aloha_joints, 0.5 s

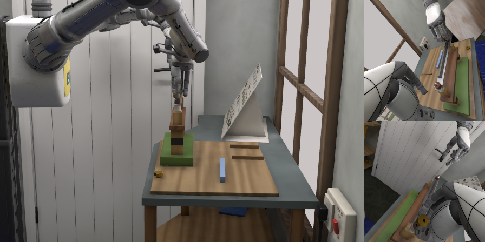R joints 116 68 -127 117 -31 26 119, 489 -107 255, -1 0 -100, 13 99 0, 21, tips 16 32 134, 25 69 135, 6 69 135, -11 65 131. L joints 65 81 -46 133 97 -60 10, 524 201 306, 0 0 -100, -50 87 0, 20, tips 14 -26 134, 16 -76 135, 7 -47 80, -11 -43 71. Torso joints 717. Camera 232 -1849 609, 15 96 -25, 99 -15 1
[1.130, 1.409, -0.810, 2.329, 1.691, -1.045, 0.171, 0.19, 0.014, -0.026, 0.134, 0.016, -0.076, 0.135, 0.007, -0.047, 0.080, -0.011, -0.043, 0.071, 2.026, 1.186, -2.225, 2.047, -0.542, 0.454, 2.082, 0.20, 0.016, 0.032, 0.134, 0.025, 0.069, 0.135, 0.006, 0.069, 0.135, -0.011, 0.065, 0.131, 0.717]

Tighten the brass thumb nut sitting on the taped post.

[1.131, 1.409, -0.811, 2.329, 1.690, -1.046, 0.172, 0.20, 0.015, -0.026, 0.134, 0.016, -0.076, 0.135, 0.007, -0.047, 0.080, -0.011, -0.043, 0.071, 2.050, 1.191, -2.257, 2.074, -0.560, 0.400, 2.134, 0.26, 0.015, 0.028, 0.134, 0.025, 0.073, 0.136, 0.006, 0.074, 0.135, -0.011, 0.069, 0.131, 0.717]
